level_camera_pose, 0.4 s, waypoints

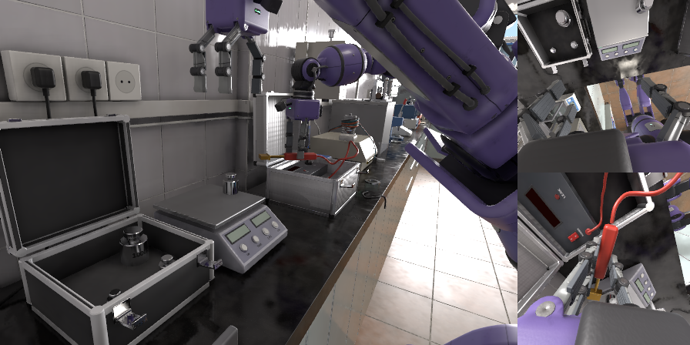R 135 184 924, -1 100 0, 24 0 -97, 23. L -41 7 572, 0 100 0, 52 0 85, 128. Camera 390, 1 27 96, 100 -4 0
R534546481499600500524500403023 L490502393500600500552500585128

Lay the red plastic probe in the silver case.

R557546500500600500562500422012
